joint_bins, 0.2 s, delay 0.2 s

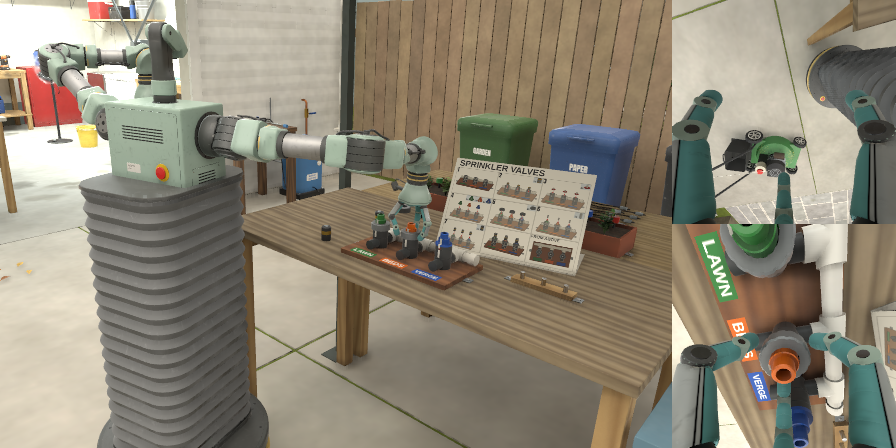R joints 64 90 -72 87 -116 98 -157, 349 -613 94, 0 6 -100, 56 -83 -4, 65, tips 0 -40 146, 35 21 146, -35 20 146. L joints -10 116 26 121 -95 107 -86, 333 385 313, 0 0 -100, 0 -100 0, 142, tips 0 82 147, 71 -41 147, -71 -41 147. Torso joints 401. Base. Camera -1131 -1144 644, 84 44 -32, 47 -88 2

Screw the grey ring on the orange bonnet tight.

128 128 128 128 129 128 126 94 128 130 129 132 130 129 124 131 129 128 128 128 128 128 128 128 255 128 128 128 128 128 128 128 128 128 128 128 128 128
